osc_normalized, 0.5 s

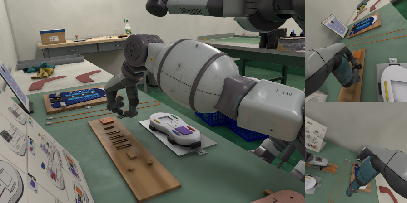R 654 -171 439, 0 1 -100, 100 0 0, 119, tips 21 -14 152, 30 130 154, 6 130 155. L 723 18 55, 3 -3 -100, -65 76 -4, 3, tips 24 -39 133, 27 -72 136, 9 -54 81. Camera 795 776 351, -21 -92 -32, -97 25 -7

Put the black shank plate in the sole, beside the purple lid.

[0.000, -0.001, 0.000, 0.000, 0.000, 0.000, -1.00, 0.000, 0.000, 0.000, 0.000, 0.000, 0.000, 0.000, 0.000, 0.000, -0.420, 0.221, 0.032, 0.004, 0.006, 0.800, 0.99, 0.000, 0.000, 0.000, 0.000, 0.000, 0.000, 0.000, -0.011, -0.004]
